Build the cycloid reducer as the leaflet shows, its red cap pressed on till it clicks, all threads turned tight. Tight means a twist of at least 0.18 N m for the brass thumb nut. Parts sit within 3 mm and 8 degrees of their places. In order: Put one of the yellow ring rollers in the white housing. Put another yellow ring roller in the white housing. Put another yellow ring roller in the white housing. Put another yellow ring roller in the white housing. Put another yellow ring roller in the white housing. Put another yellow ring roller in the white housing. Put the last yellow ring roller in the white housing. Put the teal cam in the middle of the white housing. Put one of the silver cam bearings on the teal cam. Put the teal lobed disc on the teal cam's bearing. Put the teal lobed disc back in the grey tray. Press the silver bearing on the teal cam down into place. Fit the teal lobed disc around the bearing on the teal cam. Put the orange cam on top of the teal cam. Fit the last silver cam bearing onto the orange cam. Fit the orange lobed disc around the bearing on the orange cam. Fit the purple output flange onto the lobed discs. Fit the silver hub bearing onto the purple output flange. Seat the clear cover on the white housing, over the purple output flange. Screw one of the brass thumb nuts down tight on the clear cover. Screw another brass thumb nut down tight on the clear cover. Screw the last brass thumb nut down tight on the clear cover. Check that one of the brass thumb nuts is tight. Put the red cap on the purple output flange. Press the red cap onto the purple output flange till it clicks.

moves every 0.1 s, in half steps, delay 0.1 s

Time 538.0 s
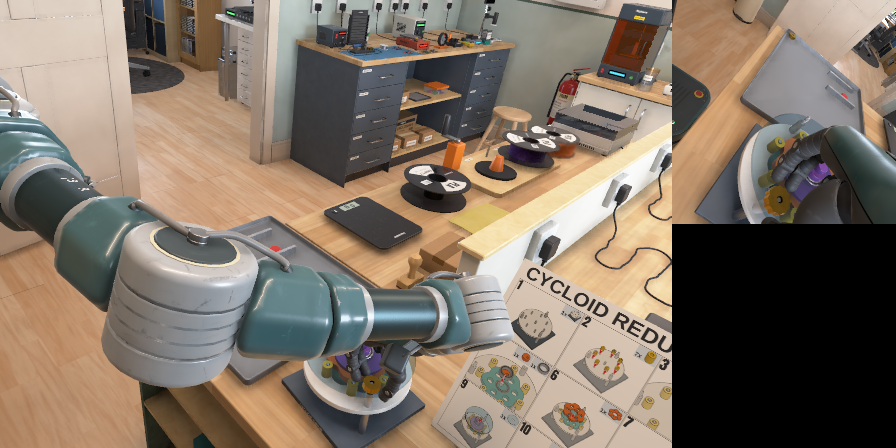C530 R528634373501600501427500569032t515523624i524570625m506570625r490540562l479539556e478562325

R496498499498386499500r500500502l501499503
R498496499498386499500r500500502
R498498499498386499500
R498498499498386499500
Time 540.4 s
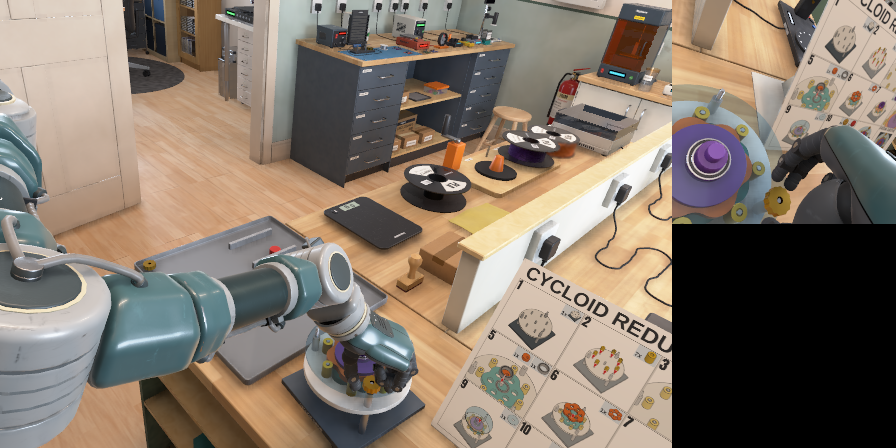C530 R528634373500600500598500519032t515523624i524570625m507570625r490541566l479539560e457558305

Rt500503500i500497500m500497500
Rt500505500i500495500m500495500
R498498499500502500500t500505500i500495500m500495500
Rt500505500i500495500m500495500
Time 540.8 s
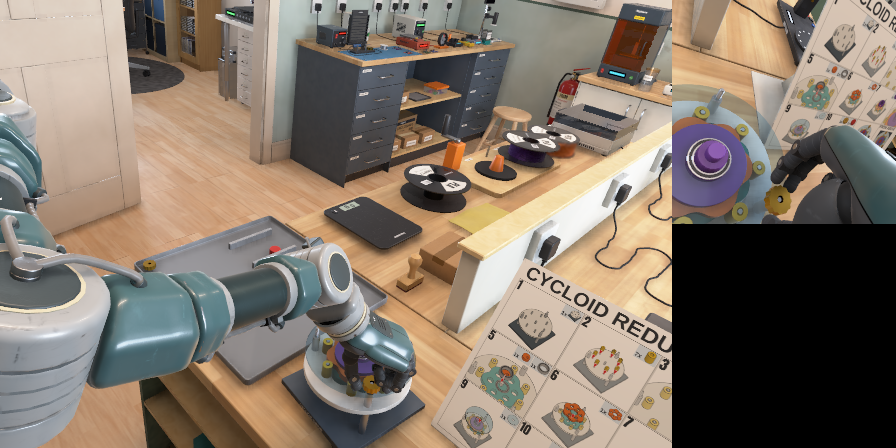C530 R528634373500600500598500519025t515527624i524567625m507567625r490541566l479539560e457558305

R498498501500502500500t500504500i500495500m500495500
R498500501500504500500t500499500i500497500m500494500
R498500501500516500500t501507498i499496499m500497498l500501499
R498500501500536500500t502516495i498493497m499494496r500500497l500501498
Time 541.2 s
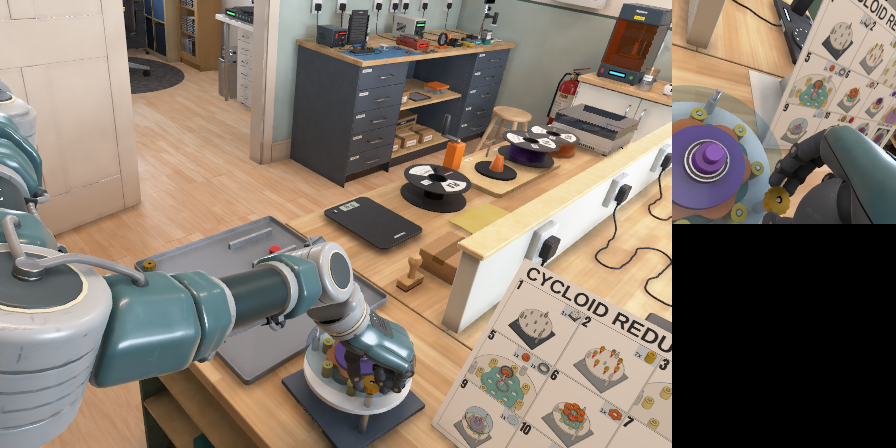C530 R528634373500600500599500516021t515527625i524563626m507563626r490541566l479539559e457558305

R498500501500568500500t503523492i498491496m499491495l501500497
R499498502500598500500t502521493r500500497l501500497
R501498502498614499500i499490497r500500497
R502498501498618499500r500500497l500500498
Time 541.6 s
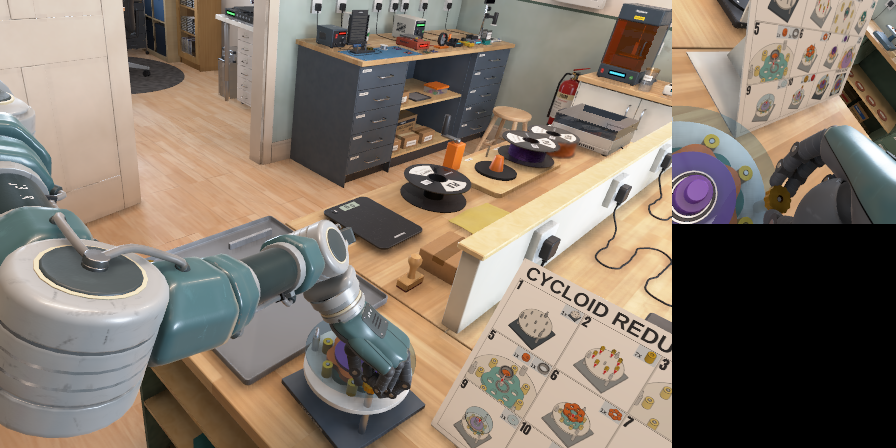C530 R528634373499600501593501463018t515530624i524563625m506563625r490540563l479539556e464559310

R502496501498618499500r500500497l500500498e573508578
R501496498498616499500
R501496498498616499500t504521493r500501497l500501498
R501496498500618500500
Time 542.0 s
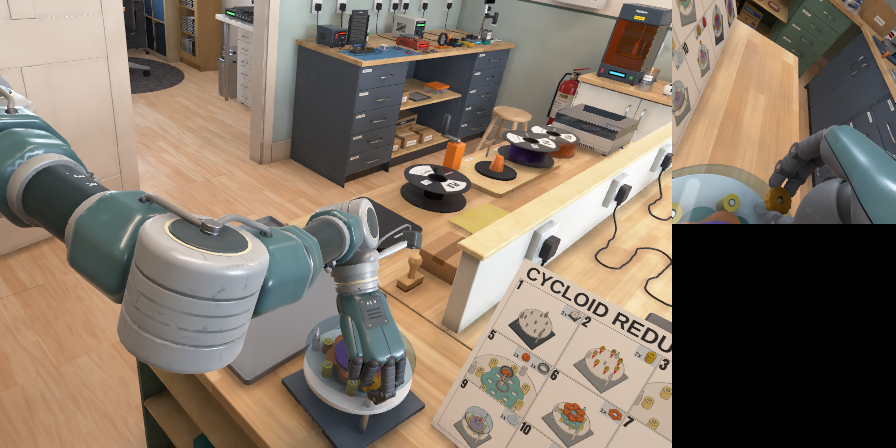C530 R528635373500600500536500407018t513530624i524562625m506563625r490540559l479539554e479562326

R499496498500618500500
R499496498500618500500t505521493m500490496r499501498l500501498e529494550
R499496498500618500500
R499496498501620498500
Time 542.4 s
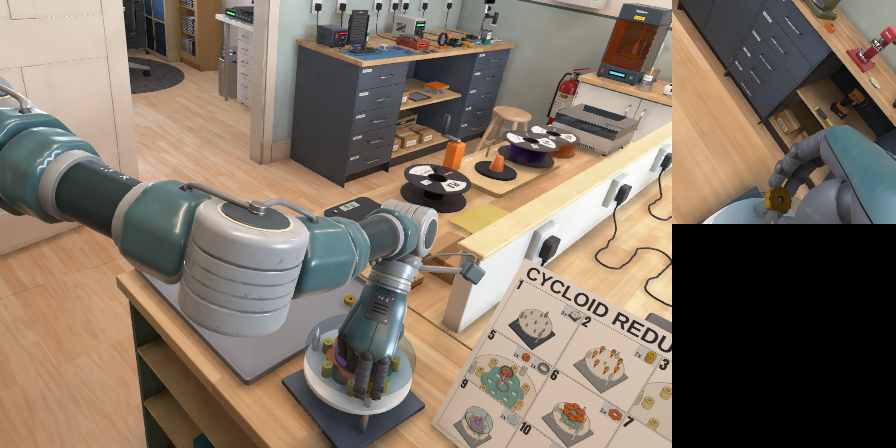C530 R528635373500600500455500411018t514530624i524562625m506563625r490542557l478541552e486563338

R497498497502618499500
R497496497502618499500
R497496497502618501500
R497498497502618501500
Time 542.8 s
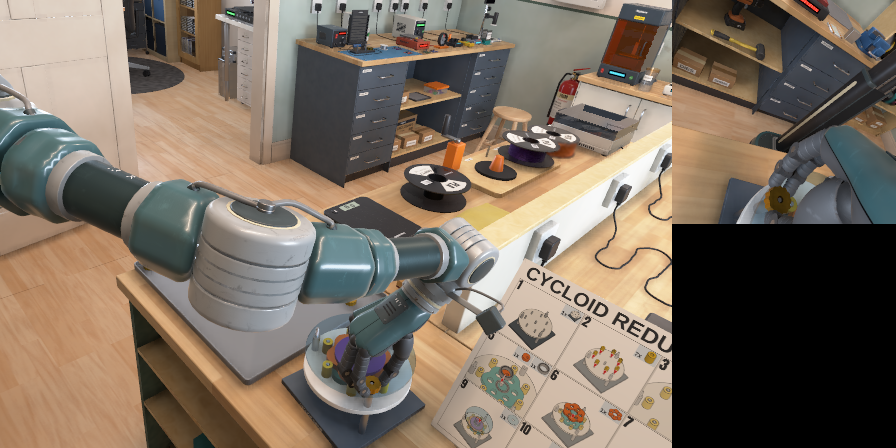C530 R528635373500600500404500473018t514530624i524562625m506563625r490542556l478541551e487564340

R497498497501618498500
R496498499501620498500
R496498499502620499500
R496498499502620499500
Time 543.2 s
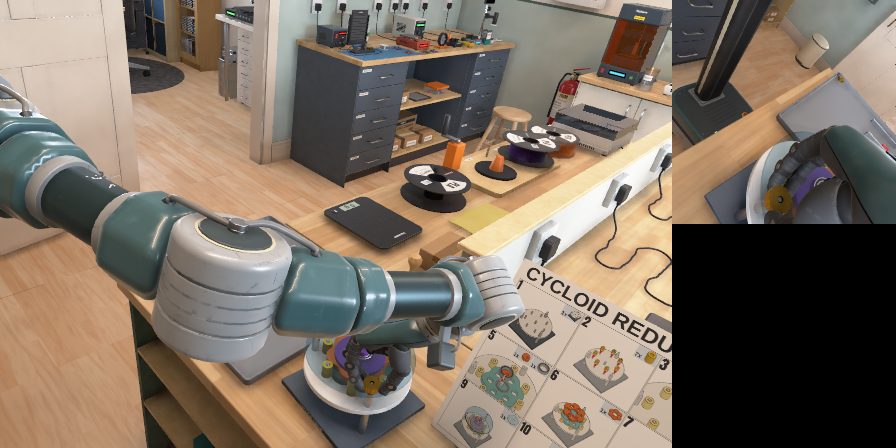C530 R528635373500600499415500553017t514530624i524562625m506563625r490542556l478541551e482564331

R496498499501618498500
R496498499501616498500
R496498501503600497500t505521493i498491497r500501499l500501500e439480438
R496498501503580497500
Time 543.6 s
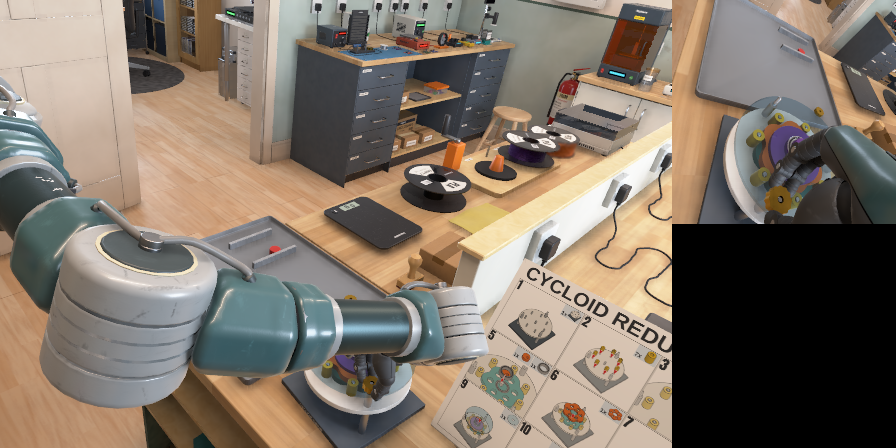C530 R528635373499600499480501598017t514530624i524562625m506563625r490542556l478541551e470559316

R496498501501554498500
R496498501501534498500
R496498501501518498500
hold
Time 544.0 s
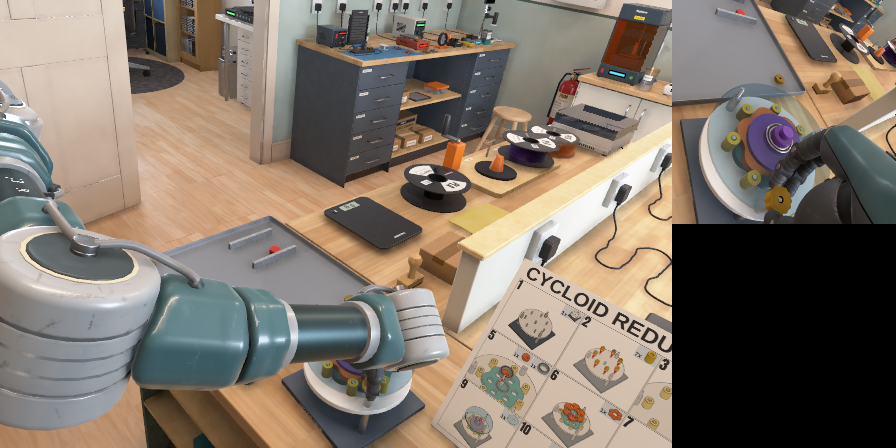C530 R528635373500600500515500599017t514530624i524562625m506563625r490543556l478542551e463556309

hold
Rt504516495i498493498m499493497
R496498501500498500500t501506499i499498499m500498499
R496498501500494500500t500499500i500501500m500501500
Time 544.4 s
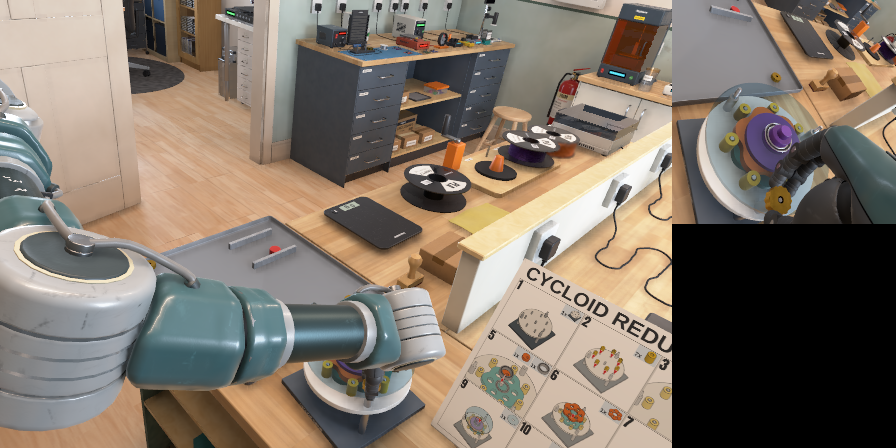C530 R528635373500600500516500599018t514530624i524562625m506563625r490543556l478542551e462556309

R498498501501488498500t500499500i501501500m501501500
R498498499501470498500t500498500i501502500m500502500
R498498499501446498500t501498500i500503500m500502500
R500498500500418500500t501496500i500505500m500505500r500499501l500499501
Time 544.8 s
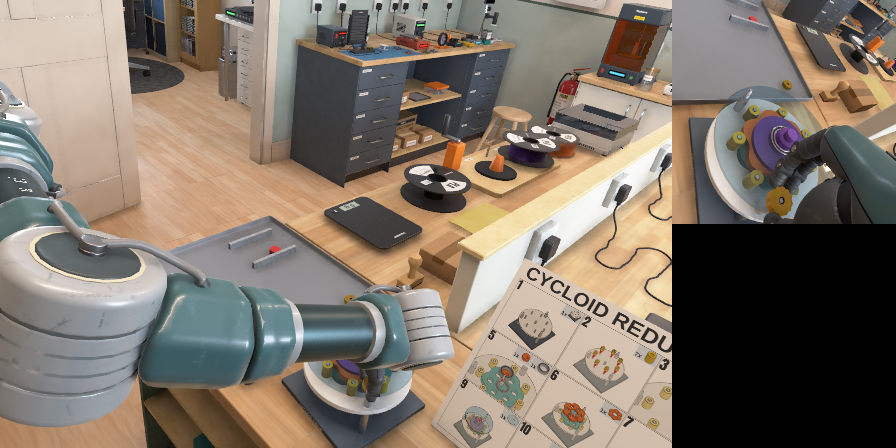C530 R528635373500600500501500600023t514527624i524564625m506566625r490543556l478542551e464557310

R500498500500398500500m500505500r500499502l500500503
R500498500500388500500i500503500m500503500r500500505l500499504e572526575
R498498499500386500500r500499504l501498506
R498498499500386500500i499501500r500499507e561514583
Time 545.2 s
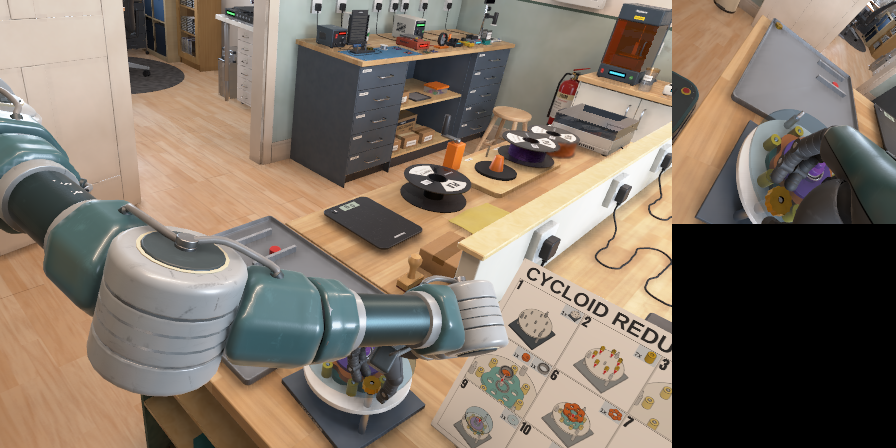C530 R528635373500600501435500576031t515524624i524569625m506570625r490542559l478541554e475562321

R498498499498386499500l501500502
R500494500498386499500r500499504l500500502
R496498499498386499500r500500502
R499500498498386499500
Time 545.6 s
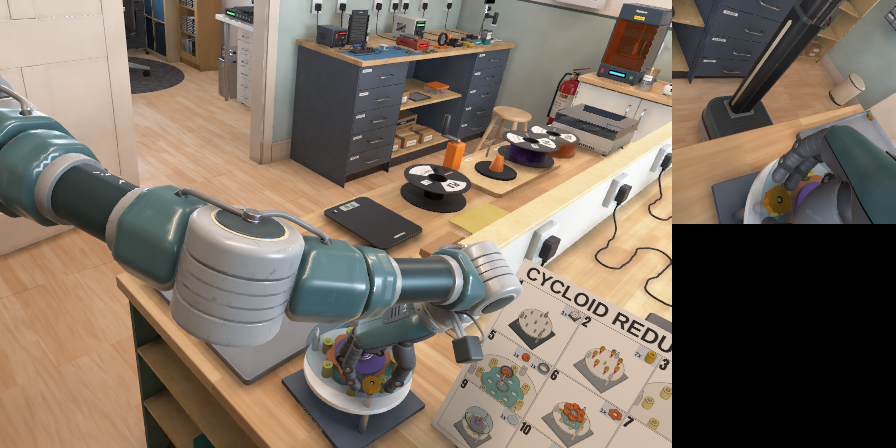C530 R528634373500600501400500505031t515524624i523569625m506570625r490540565l478540558e485564336

R499500498498386499500l501500501
R498498499498386499500
R498498501498386499500l501499501e501488498
R498498501498386499500
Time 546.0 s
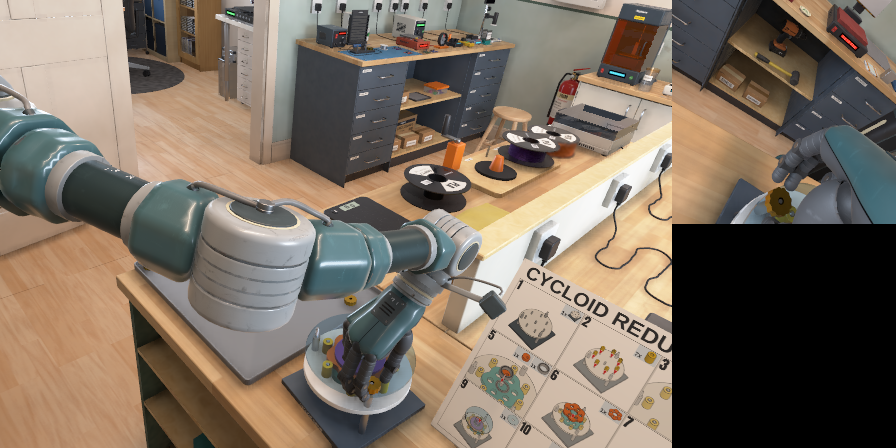C530 R528634373500600501428500431031t515524624i523569625m506570625r490541566l479540559e487564340

R498498501500386500500
R498500501500388500500
R498500501500388500500
R498500501500386500500
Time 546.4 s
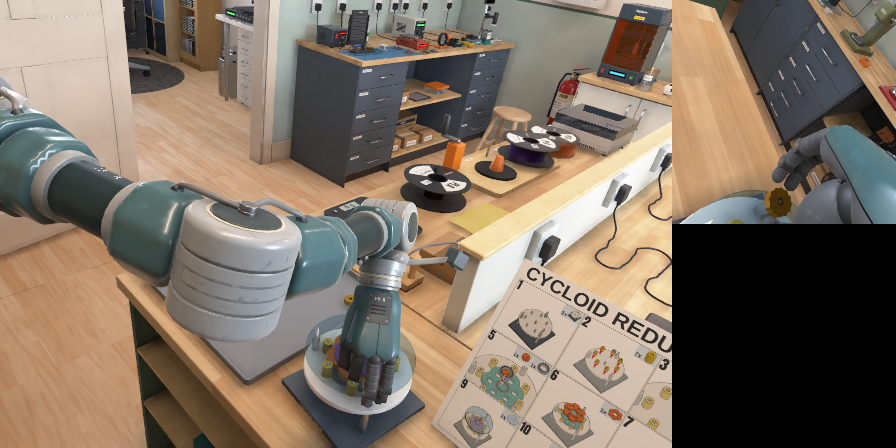C530 R529635373500600500501500400031t515524624i523569625m506570625r490541566l479539560e484562334

R496500501500386500500
R496498501500388500500
R496498501500388500500
R496498501500386500500
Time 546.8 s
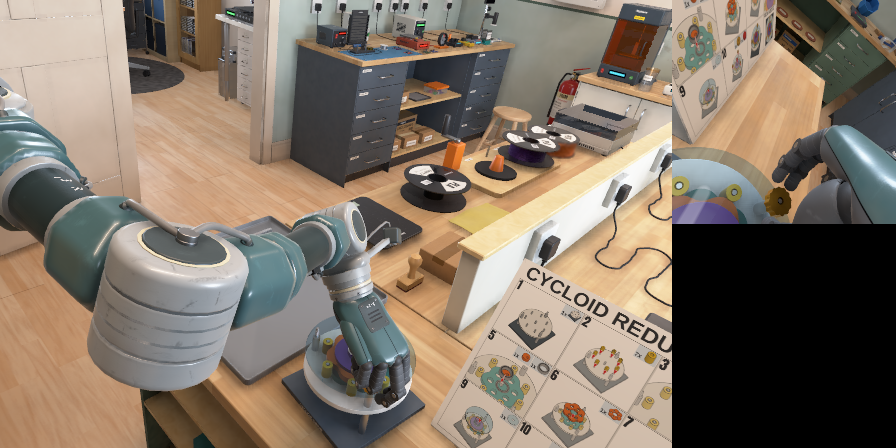C530 R528635373499600500573501431031t515524624i523569625m506570625r490541566l479539560e475561321

R496500501502388501500e423492429
R496500499502404499500
R498498499502424499500
R498496499502448499500
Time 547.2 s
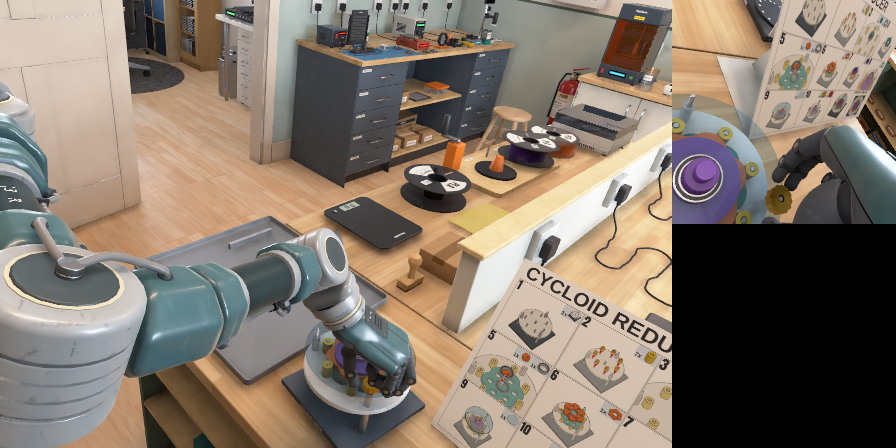C530 R528635373500600499600500498031t515524624i523569625m506570625r490541566l479539560e461559308

R500498500502468499500
R498500499500486500500
R498500499500496500500
hold
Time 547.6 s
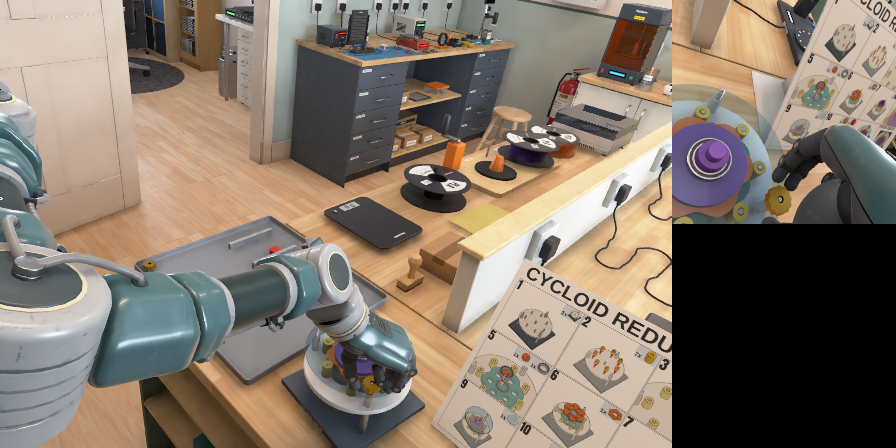C530 R528634373500600499598500519031t515524624i523569625m506570625r490541566l479539560e457558305

hold
Rt500502500i500499500m500498500
Rt500505500i500497500m500495500
R498498499500502500500
Rt500504500i500497500m500495500
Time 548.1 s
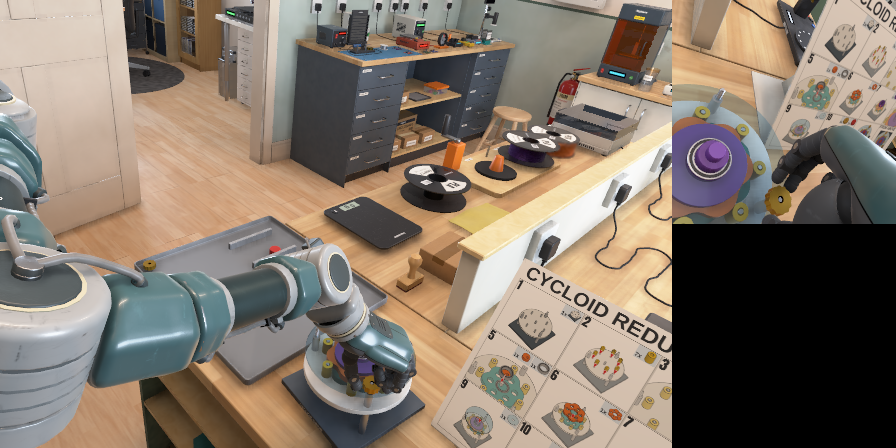C530 R528635373500600500598500519026t515527624i523568625m506567625r490541566l479539560e457558305

R498498501500502500500t500504500i500496500m500495500
R498500501500504500500t500499500m500498500
R498500501500516500500i500496501m500501500
R498500501500536500500t500505499i500499500m500497499l500500499
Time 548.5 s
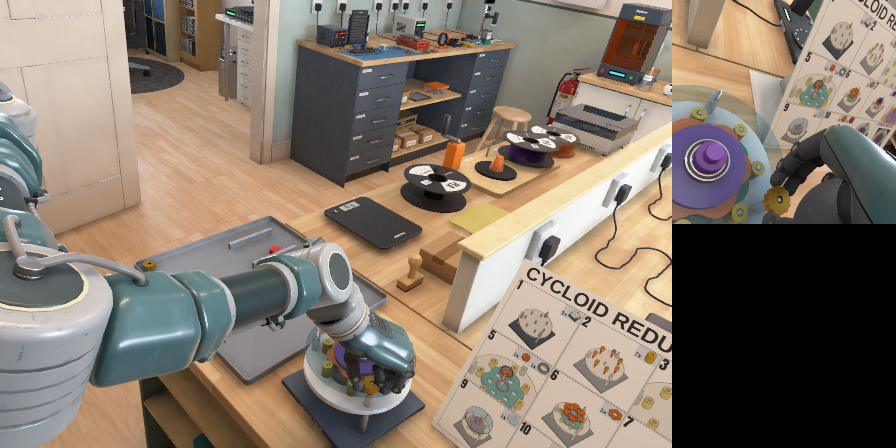C530 R528634373500600500599500516022t515527625i523564625m506564626r490541566l479539560e457558305

R498500501500568500500t501514496i499496498m500493497r500500498l500500498
R498500501500598500500t502517496i499494498m500491497r500500497l501500497
R499498502498614499500i499493498r500500497
R501498502498616499500t502517495i499492498m499491497r500500497l501501497
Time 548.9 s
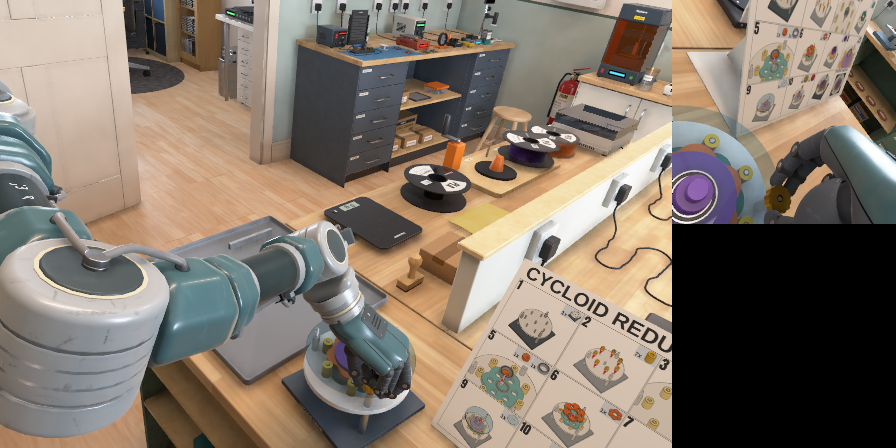C530 R528635373500600501593501463018t515530624i524564625m507563625r490540564l479539558e464559310

R502498501498616501500t503519494i499492497m499490496r500500497e575508578
R500498500499618502500t503521493r500500497l500500498
R500496500498618499500t504521493r500500497l500500498
R501496498498618499500l500500498e547502568
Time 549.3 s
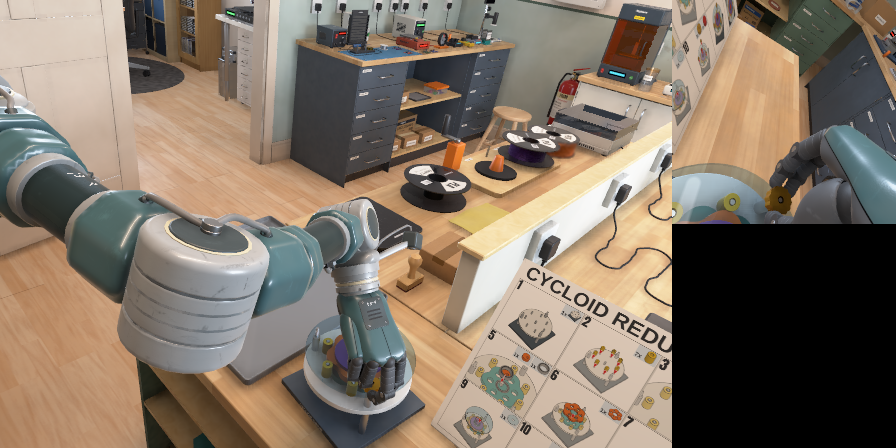C530 R528635373499600501535501406017t513530624i524562625m506563625r490540560l479539555e479562326

R499496498500618500500r500501497l500501498
R499496498500618500500
R499498498500618500500
R499496498500618500500t505520493r500501499l500501499
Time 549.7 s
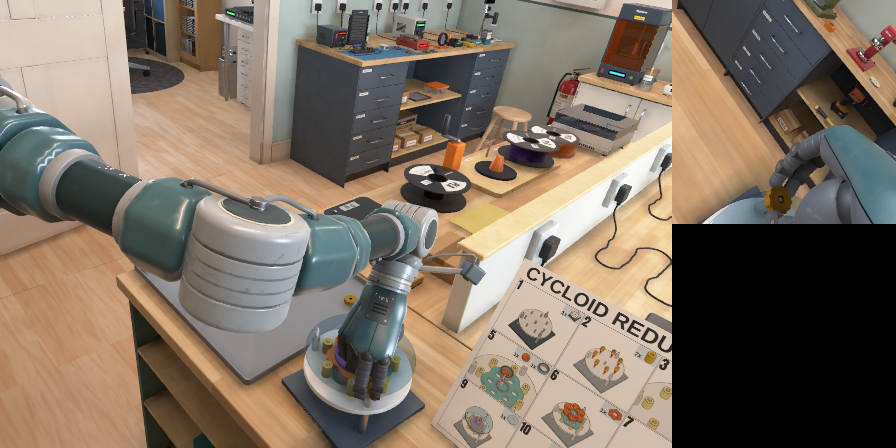C530 R528635373499600500455500411017t514530624i524563625m506563625r490541558l479540553e486563338

R497496497501618498500
R497498497501618498500
R497498497502618499500r499501499l500501499e494500486
R496496499502618499500
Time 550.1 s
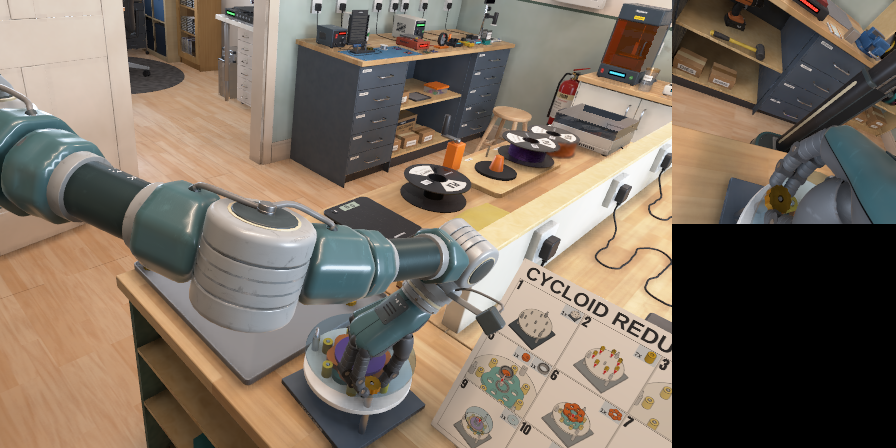C530 R528635373500600500404500473017t515531624i524563625m506563625r490542557l478541552e487565340

R496498499502618499500
R494498498502620499500
R494498498502620499500
R494498500502618499500
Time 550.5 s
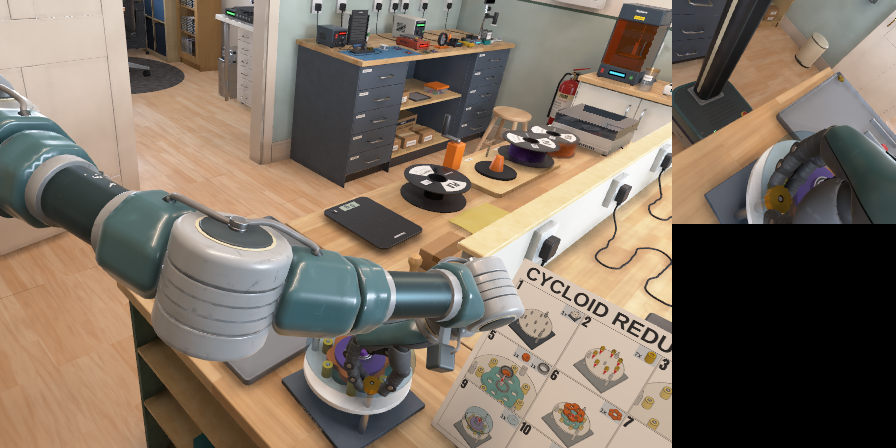C530 R528635373500600500415500553017t515530624i524563625m506563625r490542556l478542551e482564331

R496498501501618498500
R496498501501616498500
R496498501502600499500e441480439
R495498503502578499500
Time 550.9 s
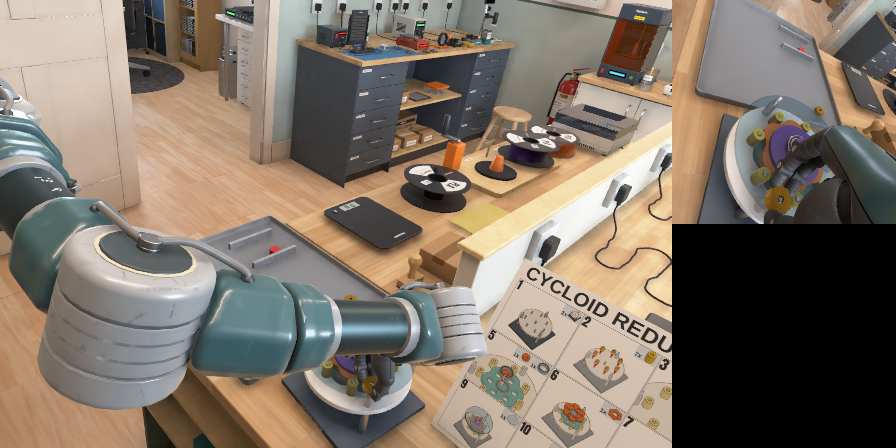C530 R528635373500600499480501598017t515530624i524563625m506563625r490542556l478542551e470559316

R495498503502554499500
R495498503502536499500
R495498503501518498500
hold
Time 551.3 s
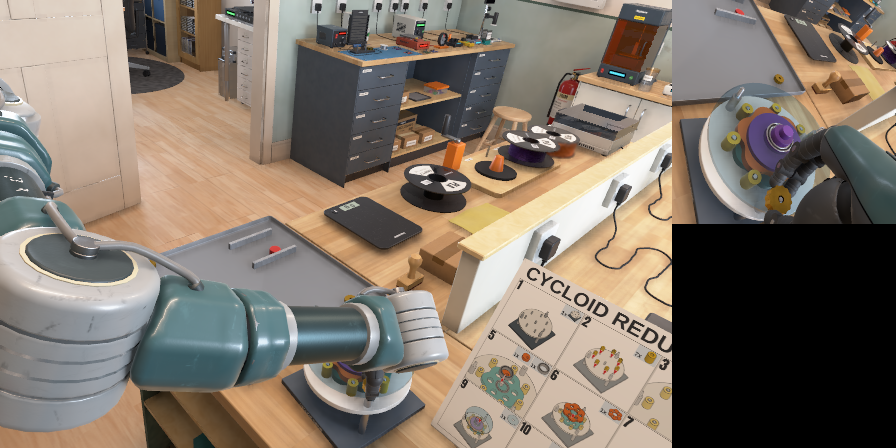C530 R528635373500600500515500599017t514530624i524563625m506563625r490542556l478542551e463556309

hold
Rt503515496i499495499m500492497
R497498503500498500500t501505499i500498500m500497499
R497498503500494500500t500499500i500501500m500501500
R498498501501488498500t500499500
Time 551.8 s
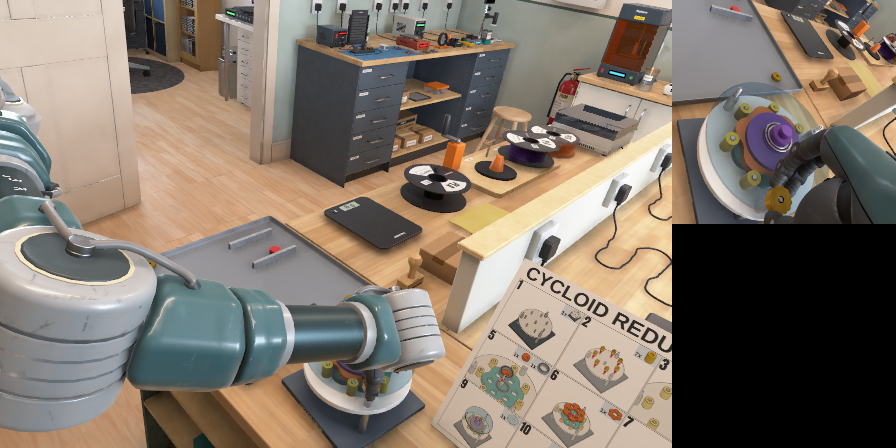C530 R528635373500600500516500599018t514529624i524563625m506563625r490542556l478542551e462556309

R496498501501468498500t500499500i500503500m500502500
R498498501501446498500t501499500i500503500m500503500
R500498500500418500500t501497500i500504500m500504500
R501498498500396500500t500497499i500502500
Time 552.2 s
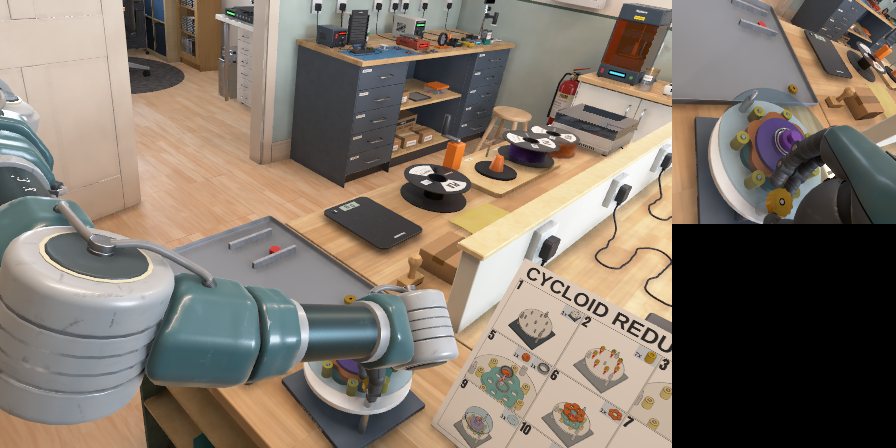C530 R528635373500600500494500600024t514527624i524565625m506565625r490542556l478542551e466557312

R500498500500384500500m500503500r500499501l500499501
R500498500500382500500t500499500i500501500r501497503l500500503e568522582
R498498499500382500500i500502501r500498506l500499504
R499496498498382499500r500500505
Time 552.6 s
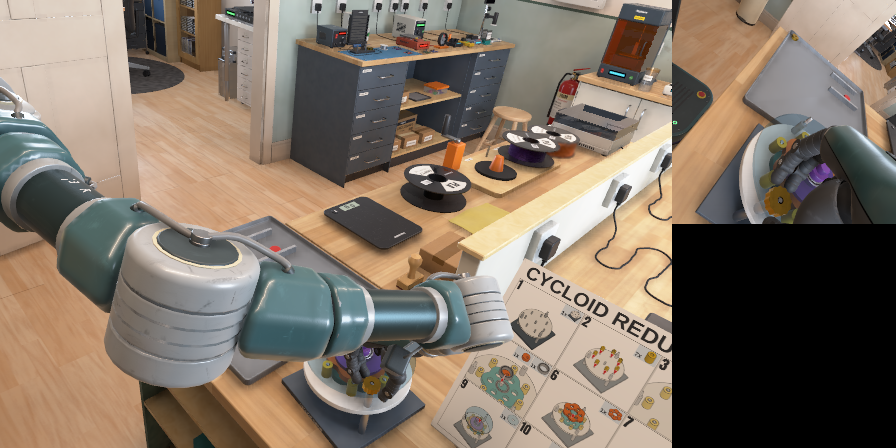C530 R528635373500600501426500567029t514524624i524567625m506569625r490541557l478541552e479563326

R498498499498382501500r500500503l501497504
R500496500498382499500t501500500r500500502l501498503
R500498500498382499500r500500502l501499503
R498498499498382499500r500500502e510492522
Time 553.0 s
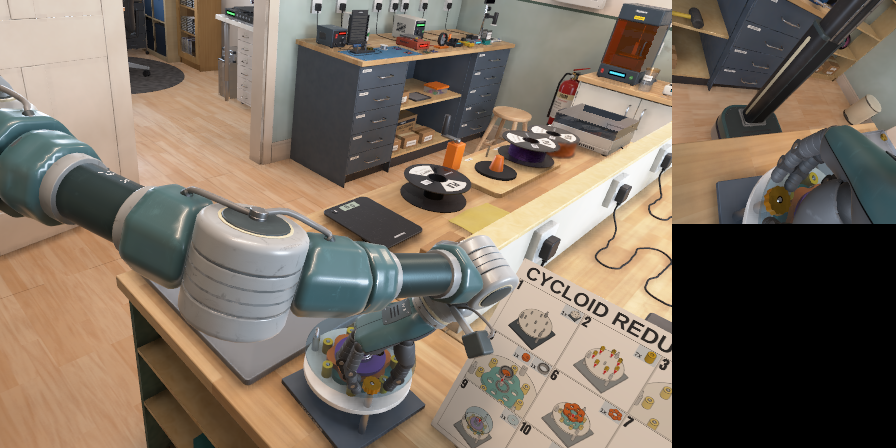C530 R528635373500600501400500490030t514524624i524569626m506569625r490540563l478539557e486565338

R498498499498382499500r500500502l500500502
R498498499500384500500r500500502
R498500499500384500500
R498498501500384500500
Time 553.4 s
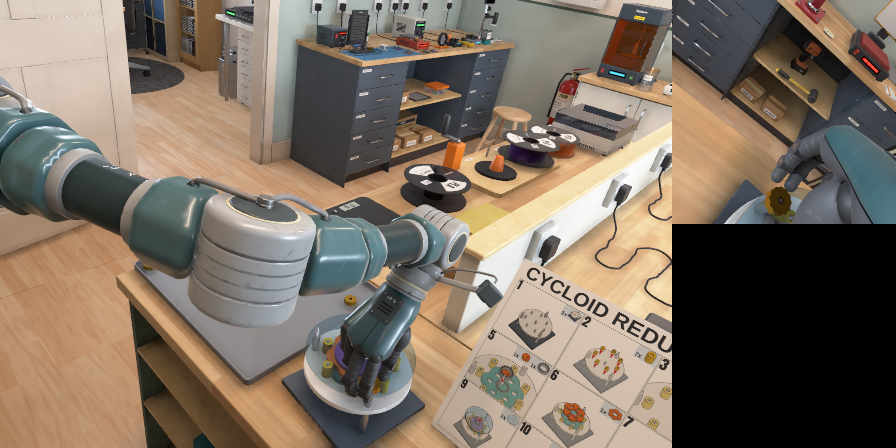C530 R529635373499600501441500419030t515524624i524569626m506569625r490540565l478539559e487563340

R498498501500382500500
R498498501500384500500
R496500501500384500500
R496500501500386500500i500501500
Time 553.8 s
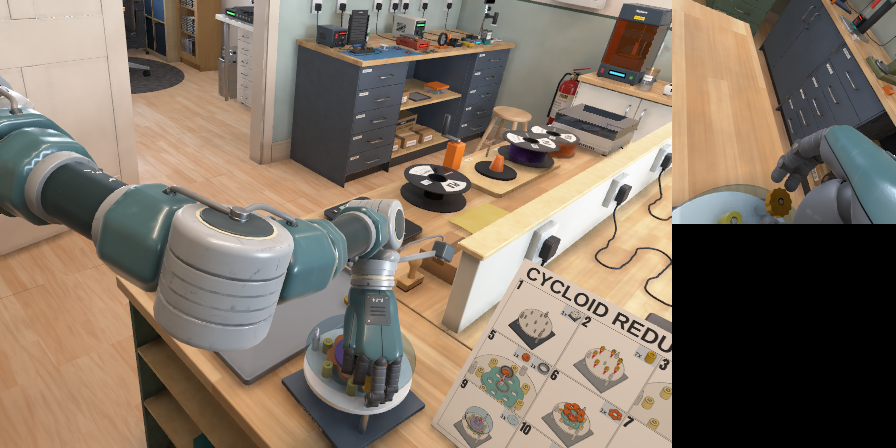C530 R529635373499600501520501402030t515524624i524569626m506569625r490540566l478539560e482562330

R496498501501402498500
R496498501501424498500
R498498501500448500500
R498498501500466500500
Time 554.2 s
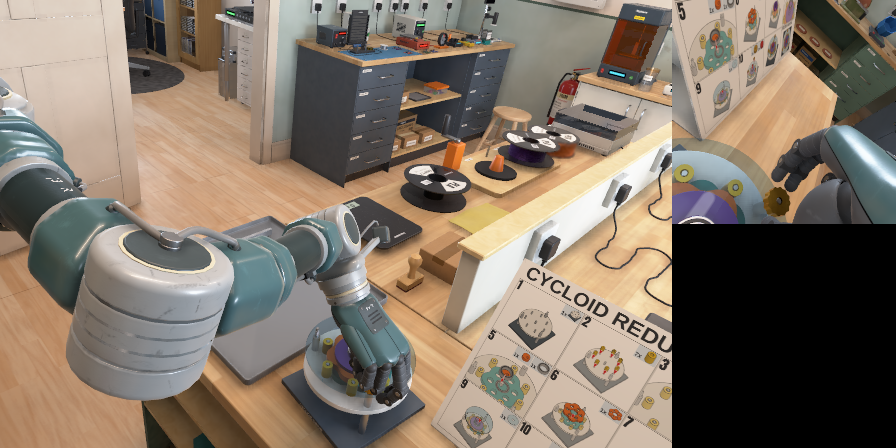C530 R528635373500600500578500438031t515524624i524570626m506569625r490540566l478539560e472560318

hold
hold
R498500499
R498500499500500500500
hold
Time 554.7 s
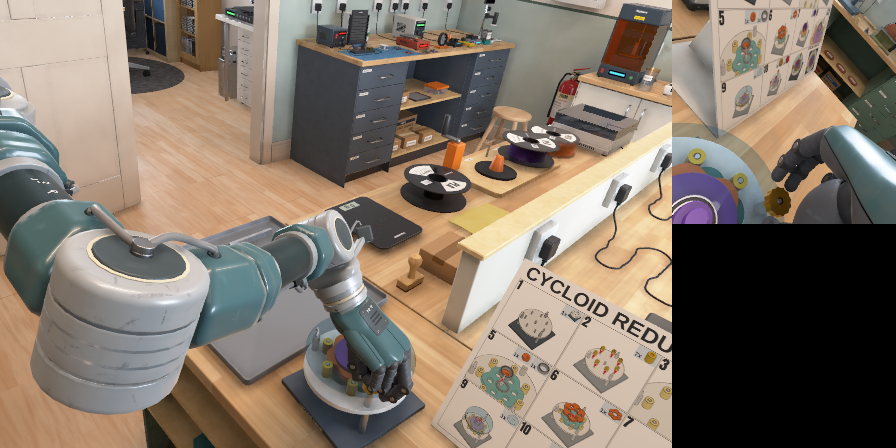C530 R528635373499600500587500450031t515524624i524570626m506569625r490540566l478539560e470560315

hold
Rt500502500i500496499m500498500
Rt500504500i500494499m500495500
R496498499500502500500i500494500
Rt500504500m500495500
Rt500499500i500496500m500495500
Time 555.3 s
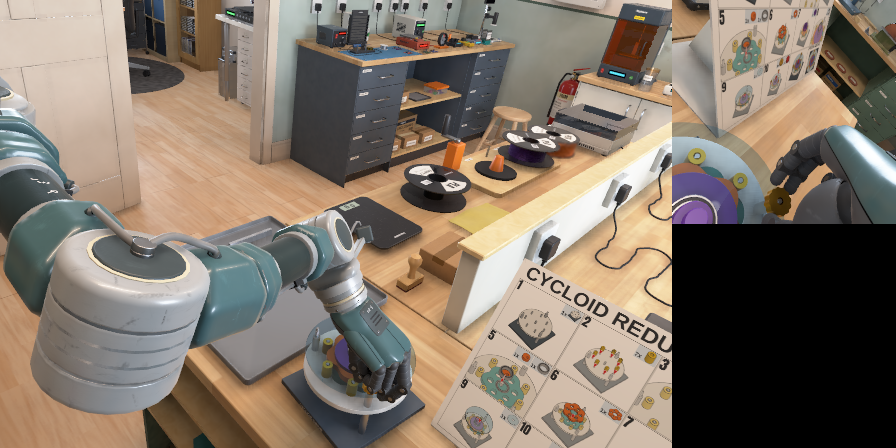C530 R528635373499600500587500450024t515527624i524565625m506565625r490540566l478539560e470560315

R498498501501504498500i500495500m500495500
R498498501501518498500i500495500m501500500
R498498501500534500500t500509498i499497499m500497498r500500499l501500499
R498500501500564500500t501518495i498494497m500493496r500500497l501500497
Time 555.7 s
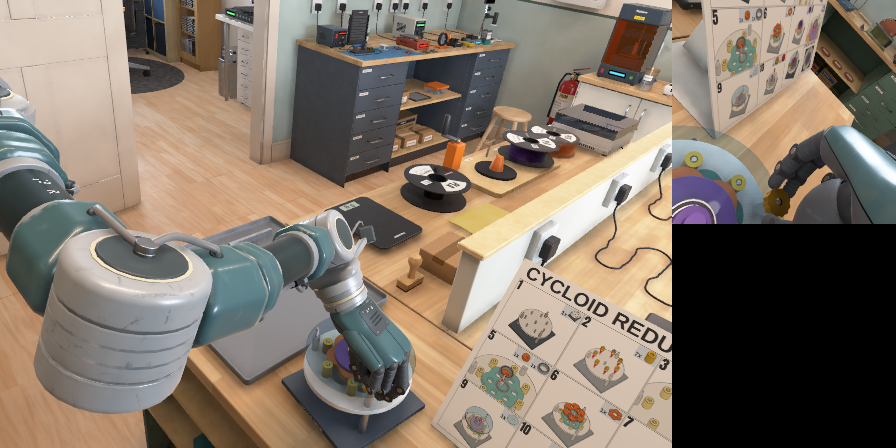C530 R529635373500600500585500448021t515526624i524562626m506563626r490540566l478539560e470560316

R498498499500592500500t502520495i498492497m499490496
R498498499500606500500t502515496i499493497m500493497r500500497l501500497e555506568
R498498499500608500500t503516496i499492498m500491497r500500497l501501497
R498496499498608499500t503518495i498491497m500490496
